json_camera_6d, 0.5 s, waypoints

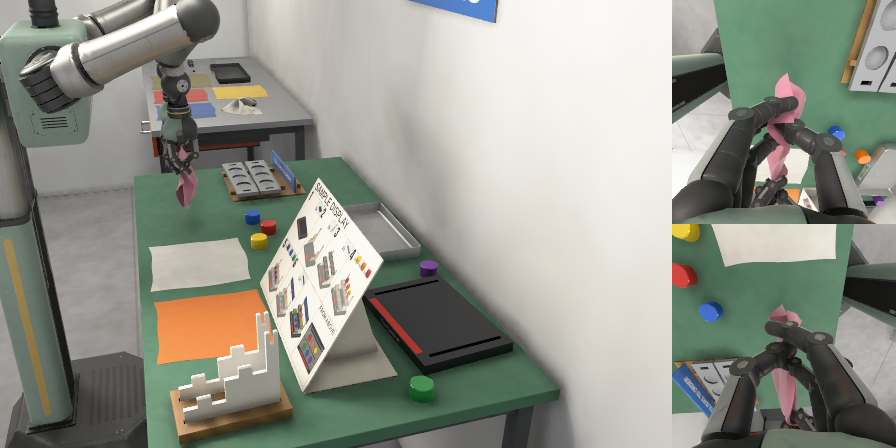R -420 -156 1747, -1 90 43, -96 11 -26, 0, tips 0 6 140, 23 -11 141, 0 19 148, -23 -8 141. L -467 -225 1879, 0 90 43, 96 -12 26, 0, tips 0 -3 140, 23 6 142, 0 -17 148, -23 4 143. Base. Camera 1617, 1 -90 -43
{"right": {"position": [-0.420, -0.156, 1.747], "rotation": [0.287, 0.411, -0.865, -0.958, 0.113, -0.264], "gripper": 0.000, "thumb": [0.000, 0.006, 0.140], "index": [0.023, -0.011, 0.141], "middle": [0.000, 0.019, 0.148], "ring": [-0.023, -0.008, 0.141]}, "left": {"position": [-0.467, -0.225, 1.879], "rotation": [-0.292, -0.409, 0.864, 0.957, -0.122, 0.265], "gripper": 0.000, "thumb": [0.000, -0.003, 0.140], "index": [0.023, 0.006, 0.142], "middle": [0.000, -0.017, 0.148], "ring": [-0.023, 0.004, 0.143]}, "base": [0.000, 0.000, 0.000]}

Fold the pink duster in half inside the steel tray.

{"right": {"position": [-0.420, -0.156, 1.747], "rotation": [0.282, 0.407, -0.869, -0.959, 0.106, -0.261], "gripper": 0.001, "thumb": [0.000, 0.018, 0.132], "index": [0.023, -0.011, 0.141], "middle": [0.000, -0.001, 0.141], "ring": [-0.023, -0.009, 0.141]}, "left": {"position": [-0.467, -0.225, 1.879], "rotation": [-0.292, -0.407, 0.865, 0.956, -0.118, 0.267], "gripper": 0.000, "thumb": [0.000, -0.014, 0.133], "index": [0.023, 0.006, 0.142], "middle": [0.000, 0.002, 0.141], "ring": [-0.023, 0.006, 0.141]}, "base": [0.000, 0.000, 0.000]}
